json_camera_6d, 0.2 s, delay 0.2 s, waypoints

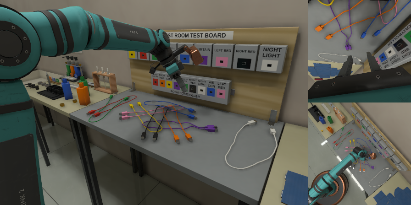R 131 -67 838, 52 79 31, 4 -39 92, 43. Camera 446, -5 -92 -39
{"arm": {"position": [0.131, -0.067, 0.838], "rotation": [-0.851, 0.468, 0.239, 0.044, -0.389, 0.920], "gripper": 0.043}}

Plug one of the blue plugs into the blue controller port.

{"arm": {"position": [0.152, -0.036, 0.934], "rotation": [-0.683, 0.551, 0.480, 0.299, -0.389, 0.872], "gripper": 0.043}}
